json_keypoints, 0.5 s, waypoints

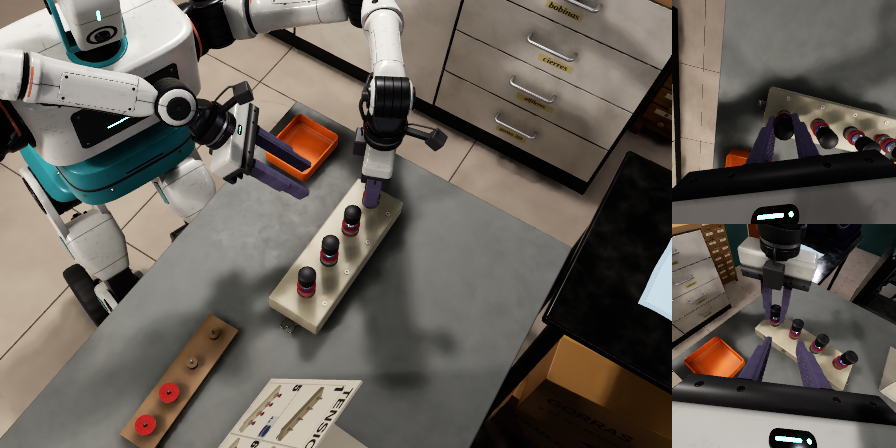R 440 150 157, 49 55 -67, 75 -66 0, 46. L 504 267 83, 0 0 -100, 66 -75 0, 29. Base. Camera 957 -275 1135, -36 36 -86, 63 77 6
{"right": {"points": [381.2, 83.9, 237.3, 415.6, 172.2, 156.7, 464.9, 128.6, 156.8]}, "left": {"points": [503.7, 266.7, 203.1, 520.0, 248.6, 83.1, 487.7, 285.6, 83.2]}, "base": [0.0, 0.0, 0.000]}

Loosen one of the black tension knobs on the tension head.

{"right": {"points": [380.8, 83.4, 237.3, 415.2, 171.8, 156.7, 464.6, 128.1, 156.8]}, "left": {"points": [504.3, 265.8, 204.2, 523.1, 271.1, 84.2, 485.2, 260.8, 84.2]}, "base": [-0.1, -0.1, 0.000]}
